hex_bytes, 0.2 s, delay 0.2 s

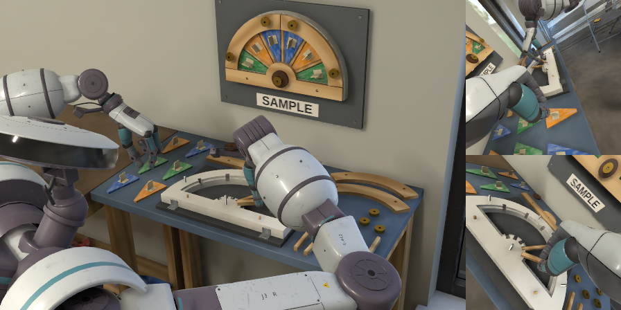R 27 858 1344, 3 100 -4, 18 4 98, 0, tips 21 44 154, 24 69 155, 9 56 80. L -282 818 1486, 10 100 -3, -94 10 31, 4, tips 21 -41 153, 24 -76 155, 9 -54 93. Camera 1755, -2 48 88, 100 5 0

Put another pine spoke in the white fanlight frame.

800800800800800800FFF800800800800800800800800800800800800800800800F6F800800800800800800800800800
